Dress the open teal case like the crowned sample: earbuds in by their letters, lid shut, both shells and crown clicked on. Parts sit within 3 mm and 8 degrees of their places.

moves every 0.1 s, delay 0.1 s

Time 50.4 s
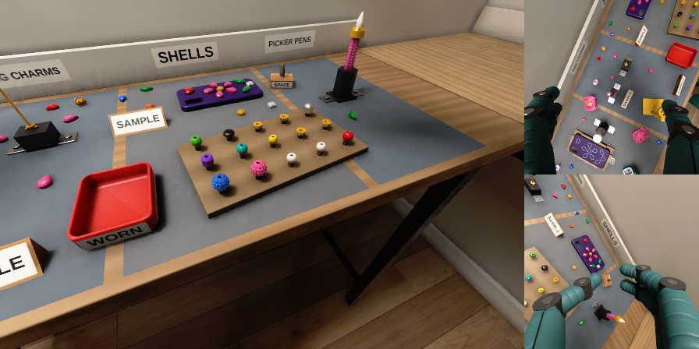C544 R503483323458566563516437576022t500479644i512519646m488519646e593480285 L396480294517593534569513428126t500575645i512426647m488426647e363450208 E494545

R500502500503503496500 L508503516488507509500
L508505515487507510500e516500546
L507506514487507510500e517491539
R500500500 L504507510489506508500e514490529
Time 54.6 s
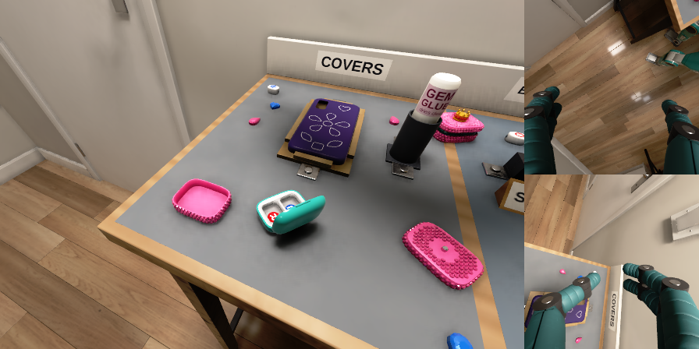C544 R499490328463565567516434573028t500477645i512522646m488522646e587485292 L396490307500600500555500416126t500575645i512426647m488426647e369457242 E494545

B506522529
B506519525
B505516521
B504513517
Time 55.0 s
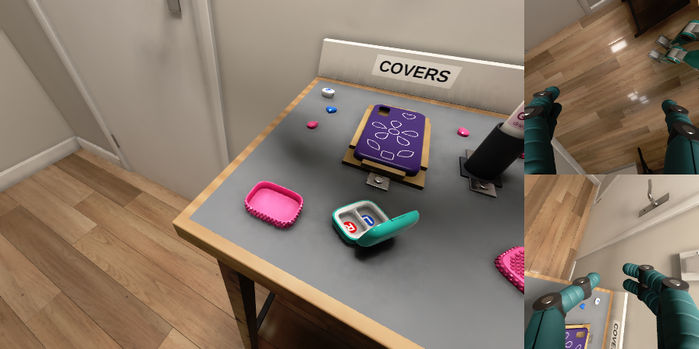C544 R501487321464565567517434573028t500477645i512522646m488522646e588482284 L398487302500600500554500416126t500575645i512426647m488426647e370454237 E494545

B503510514
B502507509
B501504505
hold
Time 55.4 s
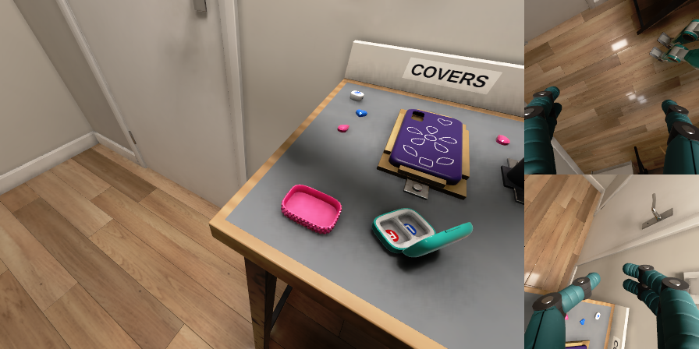C545 R505489321465565568518434573028t500477645i512522646m488522646e592484283 L401489303500600500553500415126t500575645i512426647m488426647e373456239 E494545

hold
hold
hold
hold
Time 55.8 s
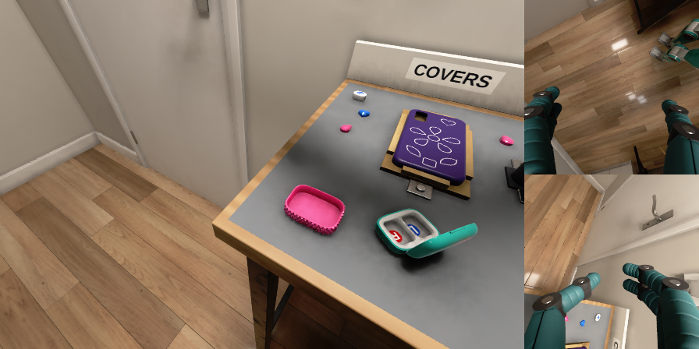C545 R505489321465565568518434573028t500477645i512522646m488522646e592484283 L402489304500600500552500415126t500575645i512426647m488426647e373456240 E494545

hold
R501499501501500500500
R501497504503499499500
R502494509507498498500
R504489514511496497500
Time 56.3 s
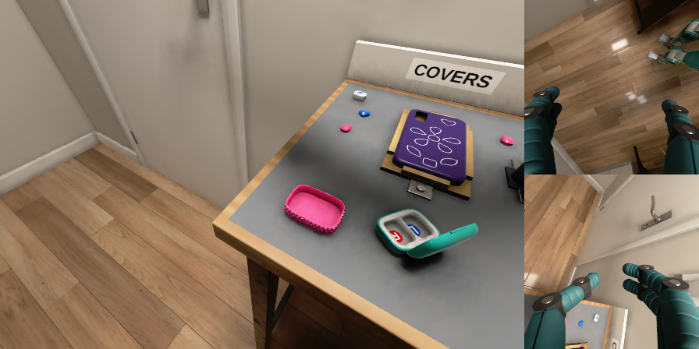C545 R506488322465564569517432572028t500477645i512522646m488522646e593483283 L402489304500600500552500415126t500575645i512426647m488426647e373456240 E494545

R506485517515495496500
R509481520518494494500
R511477522522493492500
R513472523526492489500
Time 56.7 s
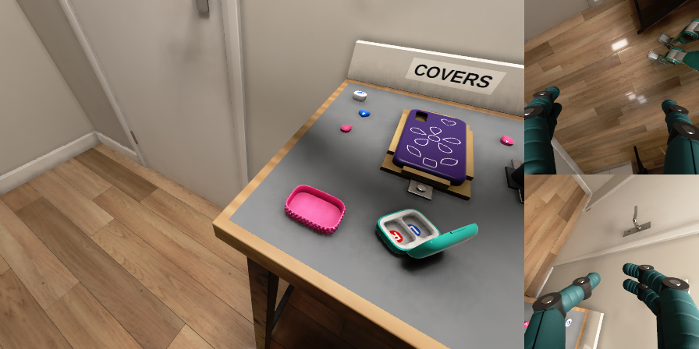C545 R508482329464551578508418557028t500477645i512522646m488522646e597481281 L402489304500600500552500415126t500575645i512426647m488426647e373456240 E494545

R514467522530492485500e521493490
R515463519534492481500e522493488
R516461514537491476500e524490486
R516459508539492471500e526487483
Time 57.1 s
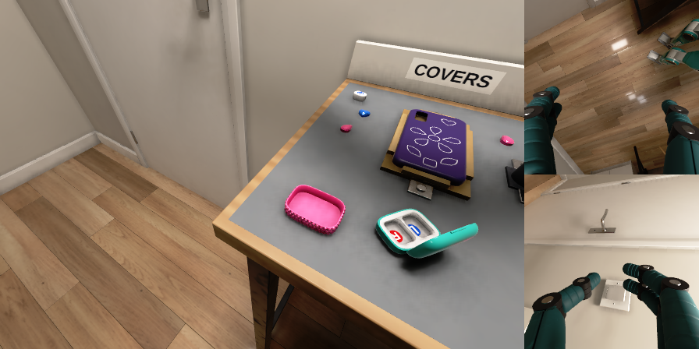C545 R514468339461522590483403516028t500477645i512522646m488522646e606478277 L402489304500600500552500415126t500575645i512426647m488426647e373456240 E494545

R514461502542493466500e526486482
R511463494544493462500e526484479
R508472488545494457500e526484477
R505478481547495453500e525482476
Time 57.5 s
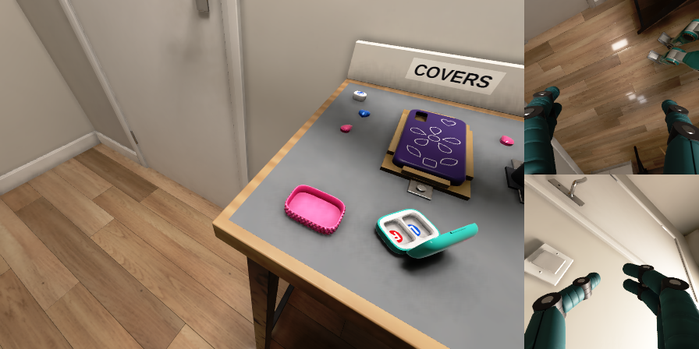C545 R519450340452488587441431458028t500477645i512522646m488522646e617471269 L402489304500600500552500415126t500575645i512426647m488426647e373456240 E494545

R502491476547496449500e523481474
R501504473547496446500e522480472
R502515473547496444500e520478471
R506534475545495442500
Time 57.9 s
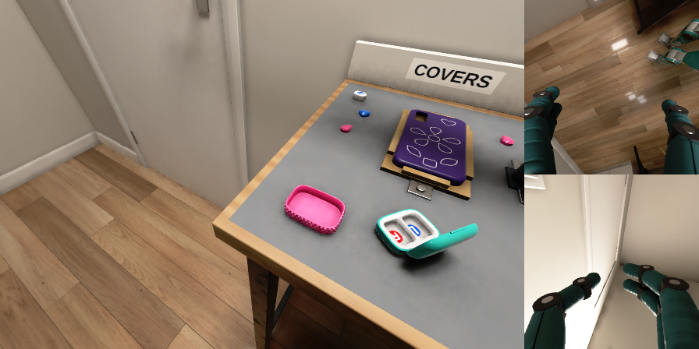C545 R520445329430476568428527436028t500477645i512522646m488522646e628462257 L402489304500600500552500415126t500575645i512426647m488426647e373456239 E494545

R513543477544493440500
R522553481541492439500
R533560485538491438500
R545562488534489439500
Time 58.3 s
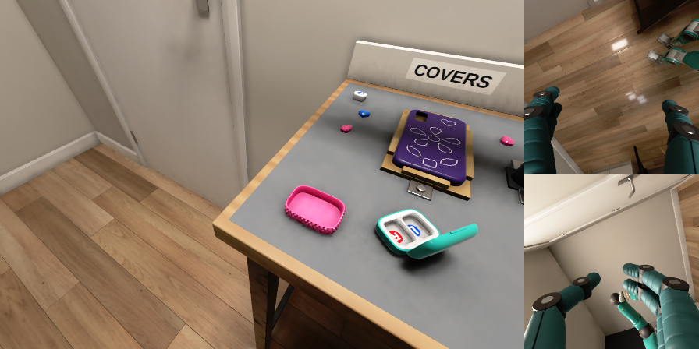C545 R525464319415508553494597476028t500477645i512522646m488522646e635453244 L402489304500600500552500415126t500575645i512426647m488426647e373456240 E494545

R557559491529487440500
R567555492524486440500
R574547493519486442500
R578538492513487445500
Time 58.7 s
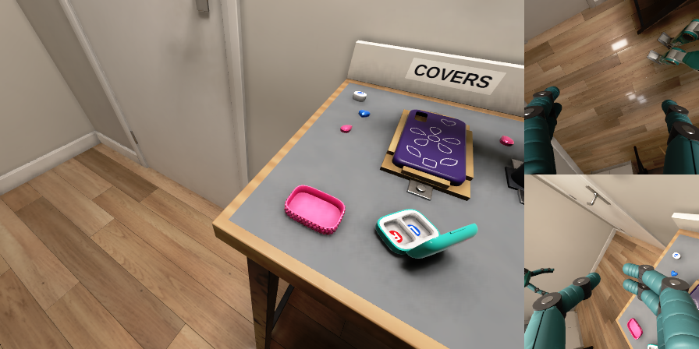C545 R550491314434555551573564525028t500477645i512522646m488522646e638444230 L402489304500600500552500415126t500575645i512426647m488426647e373456240 E494545

R582528491509487448500
R580518489505488452500
R575510488502490457500e498487479
R568503488499492462500
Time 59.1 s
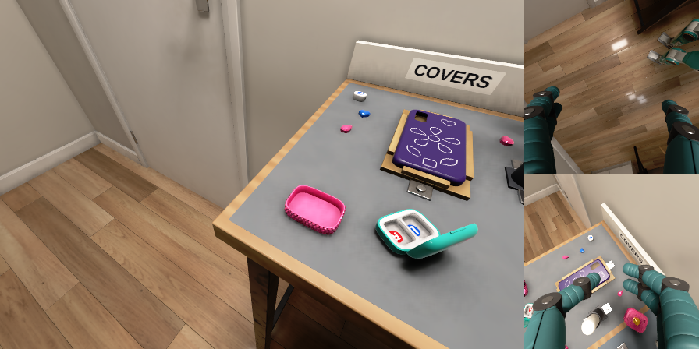C545 R585505310478582553588493547028t500477645i512522646m488522646e637435219 L402489304500600500552500415126t500575645i512426647m488426647e373456240 E494545

R560497488498494466500
R552495487496495471500
R540493489496496478500
R530493492497498483500
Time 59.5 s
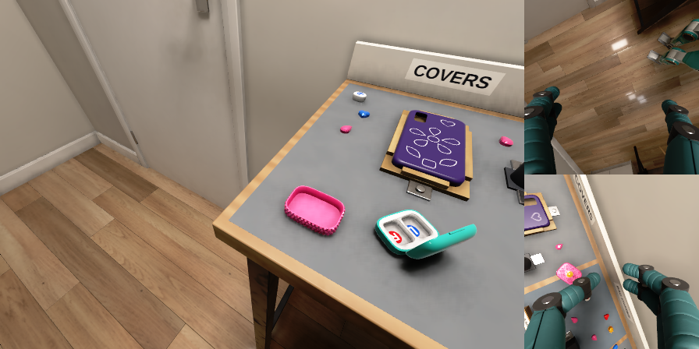C544 R612504309516585550568454557028t500477645i512522646m488522646e634431216 L401489309500600500552500415126t500575645i512426647m488426647e372456245 E494545

R521495494498499488500
R511497496499499494500
R504499499
R500500500500500499500
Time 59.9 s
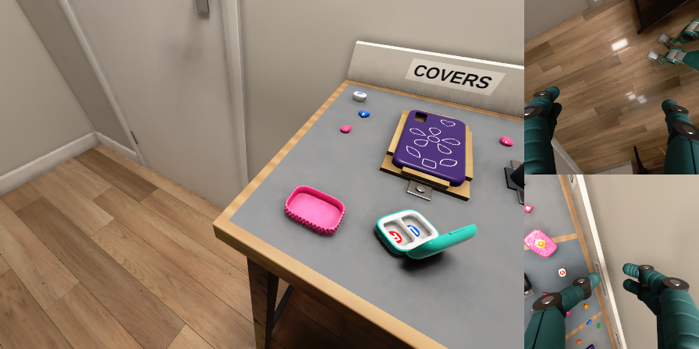C544 R622502306530583548557444560028t500477645i512522646m488522646e633428214 L401489309500600500552500415126t500575645i512426647m488426647e372456245 E494545

hold
hold
R501511498502500499500e501504501
R502522496503501498500
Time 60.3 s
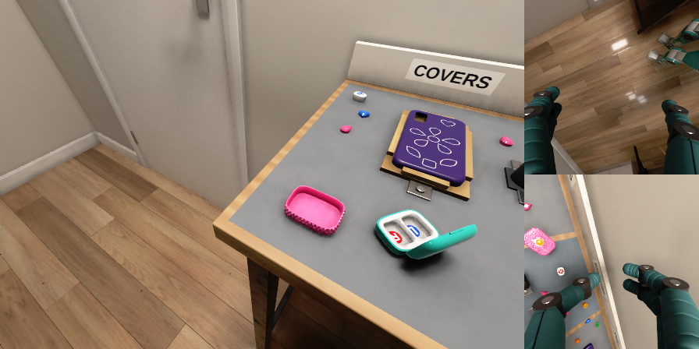C544 R622502306531582548556444560028t500477645i512522646m488522646e633428214 L401489309500600500552500415126t500575645i512426647m488426647e372456245 E494545

R504530497502503500500
R505532498501506503500
R504525499503514509500
R502514499506523515500
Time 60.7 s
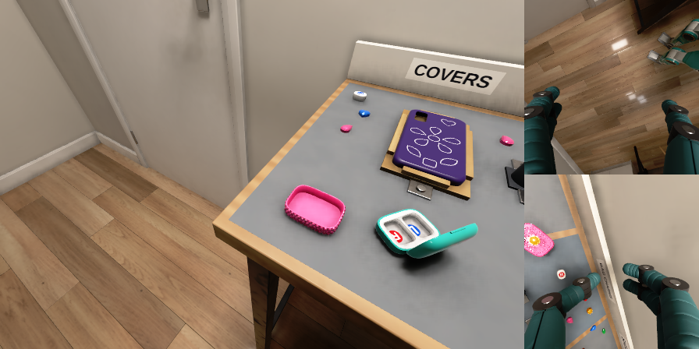C545 R625513300533581549559442556028t500477645i512522646m488522646e636431213 L402489304500600500552500415126t500575645i512426647m488426647e373456240 E494545

R501509499507528518500
R501508499507529519500
R501509498506529519500
R501509498506529518500
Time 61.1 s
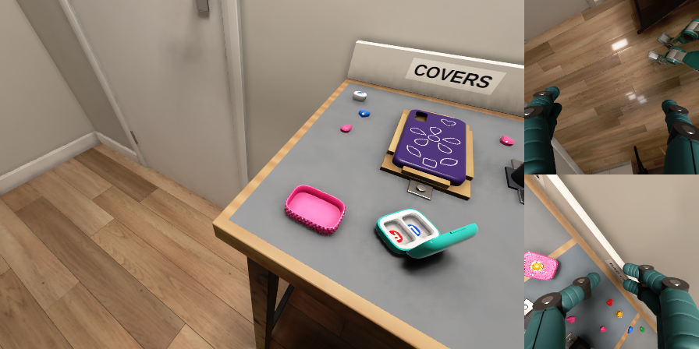C545 R626518300530584545587456523028t500477645i512522646m488522646e637433215 L402489304500600500552500415126t500575645i512426647m488426647e373456240 E494545

R501509498505530517500
R500509497505530517500
R500508497504530517500
R500508497503531517500
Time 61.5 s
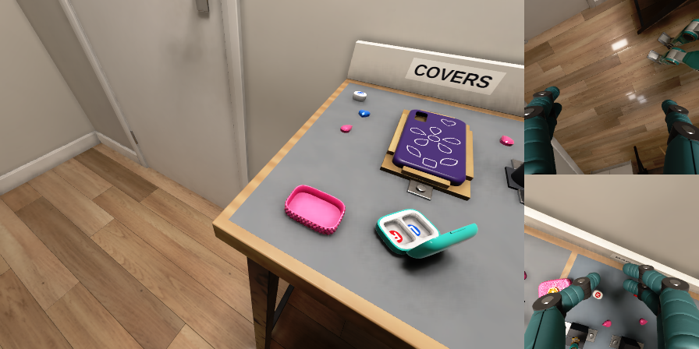C545 R626522298527588539596480478028t500477645i512522646m488522646e637435216 L402489304500600500552500415126t500575645i512426647m488426647e373456240 E494545

R500509497503531516500
R500509497502531515500
R499508496501532515500
R499508496500532515500
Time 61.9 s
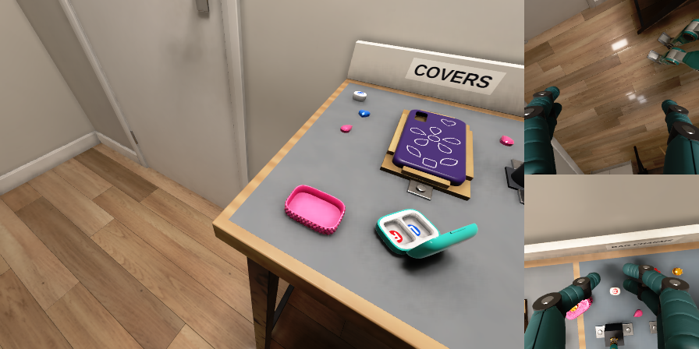C545 R626526297522592531577503437028t500477645i512522646m488522646e637436218 L402489304500600500552500415126t500575645i512426647m488426647e373456240 E494545

R499509496500532514500
R500509496499533513500
R500508495498533512500
R500508496498533512500
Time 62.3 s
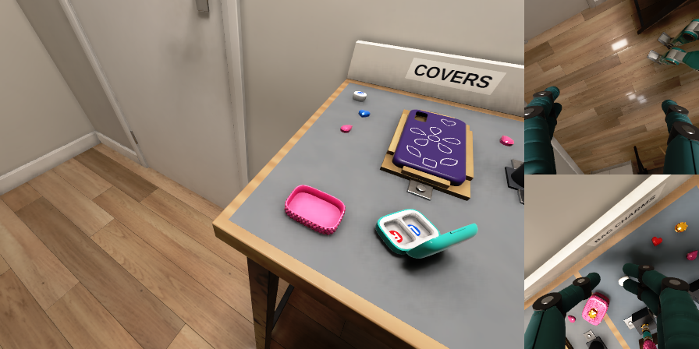C545 R625530295516596522536515408028t500477645i512522646m488522646e638438220 L402489304500600500552500415126t500575645i512426647m488426647e373456240 E494545

R500508497497533511500
R500509498496533510500
R500509499496531509500
R500508499496530508500
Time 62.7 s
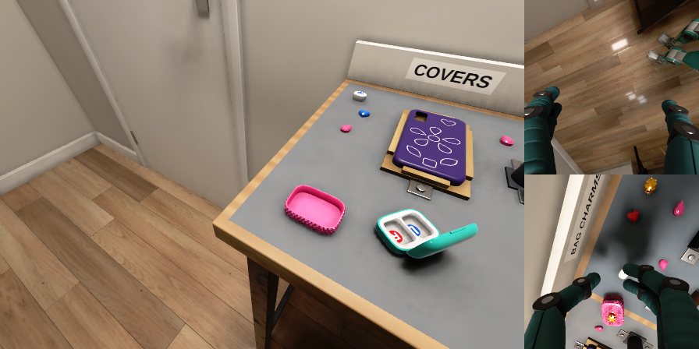C545 R625534293509599511485513402028t500477645i512522646m488522646e638441223 L402489304500600500552500415126t500575645i512426647m488426647e373456240 E494545

R500507499495526506500
R500506500496522505500
R500505500497518504500
R500504500497515503500
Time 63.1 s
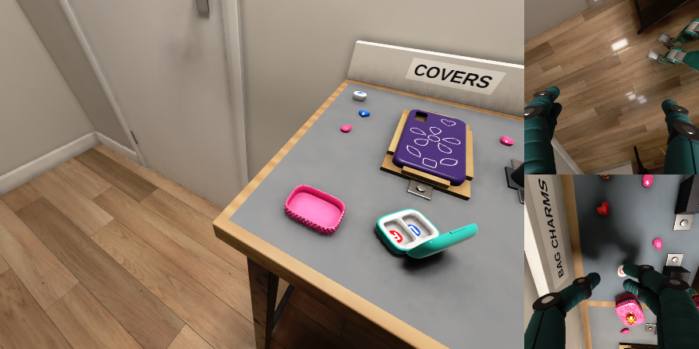C545 R625537292502600503448504415028t500477645i512522646m488522646e639444226 L402489304500600500552500415126t500575645i512426647m488426647e373456240 E494545

R500502500498509501500
hold
hold
R500500500500493500500
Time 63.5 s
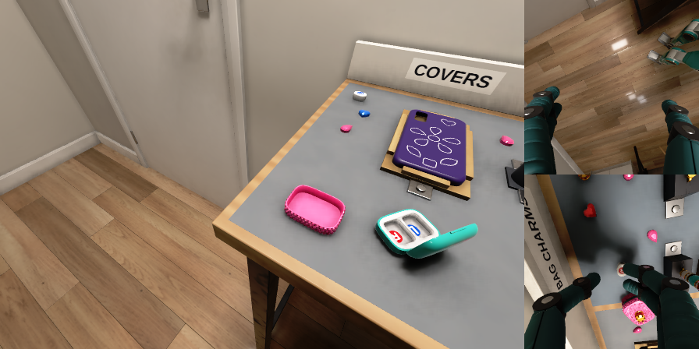C545 R625538292500600500436500424028t500477645i512522646m488522646e639445227 L402489304500600500552500415126t500575645i512426647m488426647e373456240 E494545

R500500500500485500500
R499501500500480500500
R499500500500476500500
R499500500500471499500
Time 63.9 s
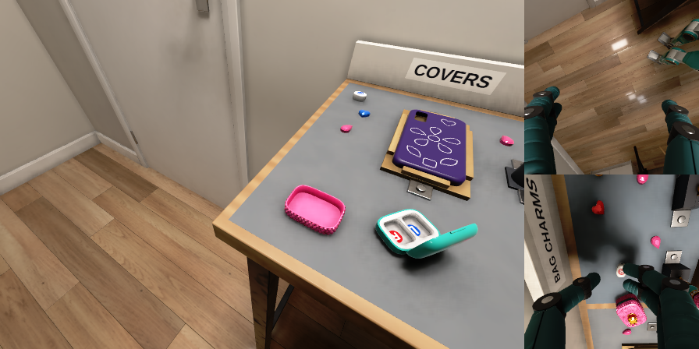C545 R625538292500600500451500413028t500477645i512522646m488522646e639446227 L402489304500600500552500415126t500575645i512426647m488426647e373456240 E494545

R499500499500467499500
R498500499500465500500
R498500500500465500500
R499500500501465499500
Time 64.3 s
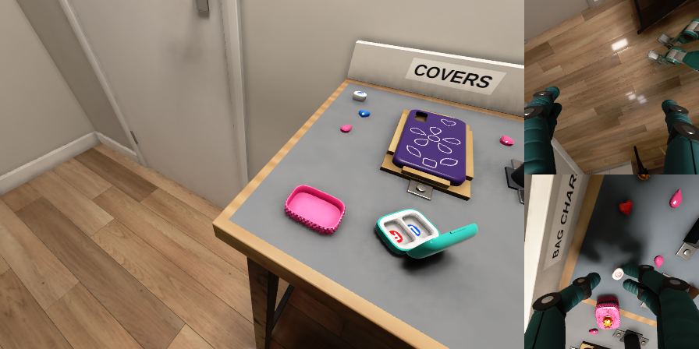C545 R624538292500600500496500400028t500477645i512522646m488522646e639446227 L402489304500600500552500415126t500575645i512426647m488426647e373456240 E494545

R499500499501465499500
R499500499500464499500
R498500500500464499500
R498500500500464499500
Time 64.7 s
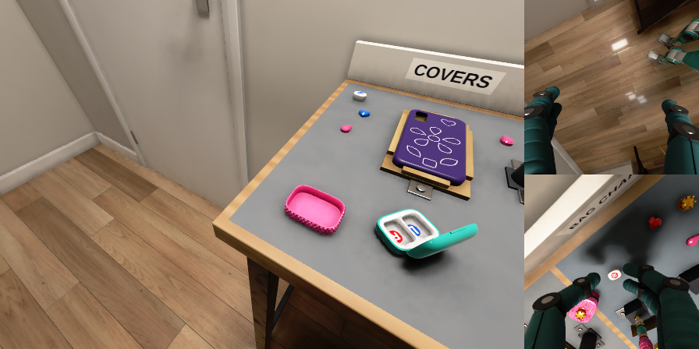C545 R624538292500600500546500411028t500477645i512522646m488522646e639446227 L402489304500600500552500415126t500575645i512426647m488426647e373456240 E494545

R499500500500464500500
R499500499500464500500e499496502
R499500499500465499500
R498499500501465499500
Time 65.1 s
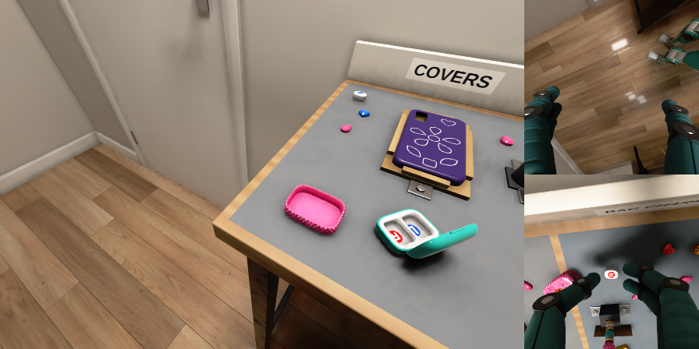C545 R623538291500600500585500447028t500477645i512522646m488522646e639445227 L402489304500600500552500415126t500575645i512426647m488426647e373456240 E494545

R499500499500465499500
R499500499500467500500
R499500500500470500500
R500500500500475499500
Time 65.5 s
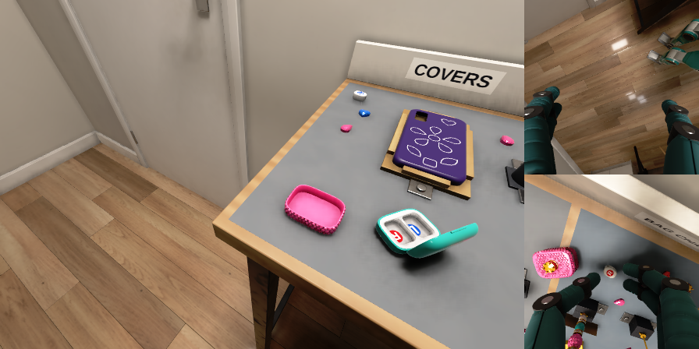C545 R622538291500600500600500496028t500477645i512522646m488522646e639445227 L402489304500600500552500415126t500575645i512426647m488426647e373456240 E494545

R499500500500479499500
R496500498500486500500
R495500498500492500500
R496500498
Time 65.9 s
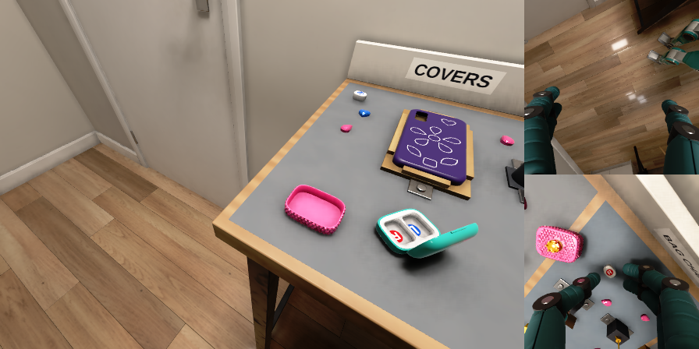C545 R622538291500600500596500527028t500477645i512522646m488522646e639445227 L402489304500600500552500415126t500575645i512426647m488426647e373456240 E494545

hold
hold
hold
R501500500500506500500
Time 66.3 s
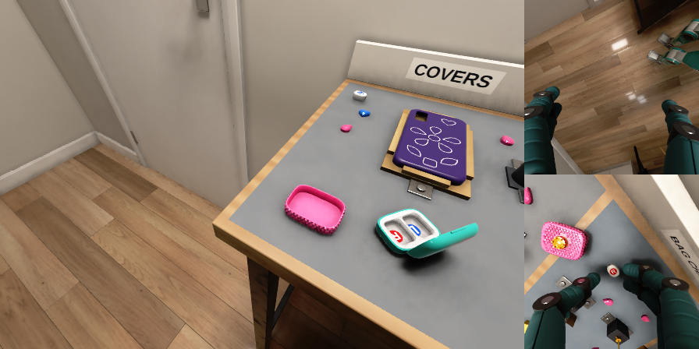C545 R620538291500600500595500530028t500477645i512522646m488522646e639445227 L402489304500600500552500415126t500575645i512426647m488426647e373456240 E494545

R501500500500513501500
R501501500500519501500
R501501500500523500500
R501500500500528500500
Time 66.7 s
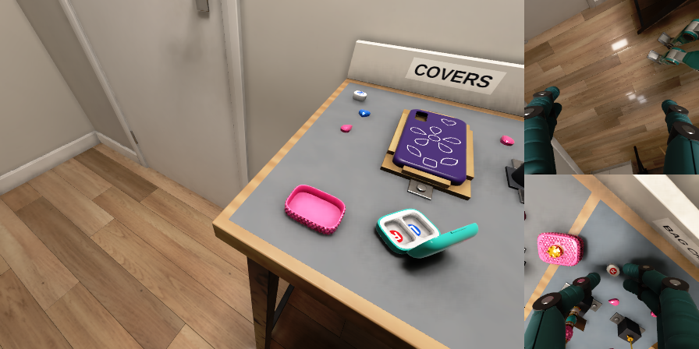C545 R621538291500600500600500509028t500477645i512522646m488522646e639444227 L402489304500600500552500415126t500575645i512426647m488426647e373456240 E494545

R501500500500532501500
R501501500500534501500
R501501500500534500500
R501500500500535500500
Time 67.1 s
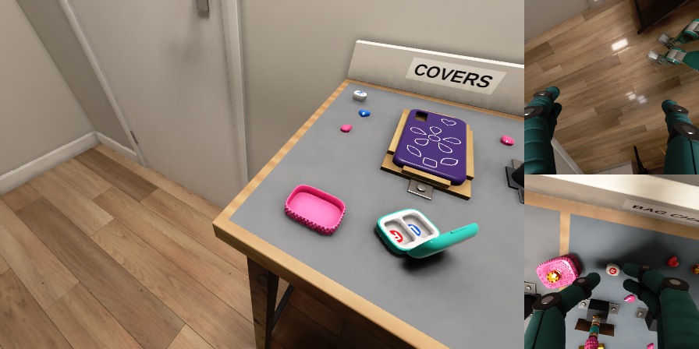C545 R621538291500600500592500462028t500477645i512522646m488522646e639445227 L402489304500600500552500415126t500575645i512426647m488426647e373456240 E494545

R501500500499535501500
R502501500499535501500
R502501500500535501500
R501501499500534501500
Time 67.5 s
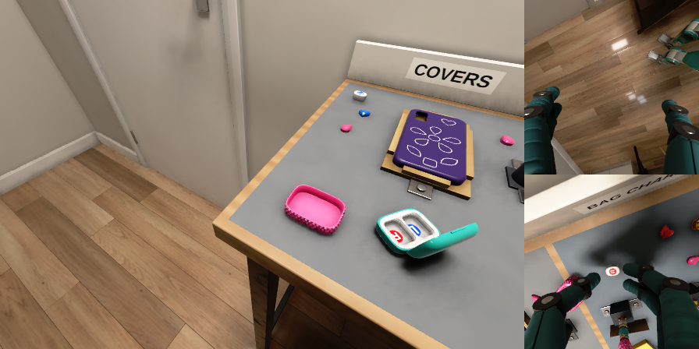C545 R622538291500600500561500421028t500477645i512522646m488522646e639445227 L402489304500600500552500415126t500575645i512426647m488426647e373456240 E494545

R501500499500535500500
R502500500500535500500
R502501500500535501500
R501501500500535501500
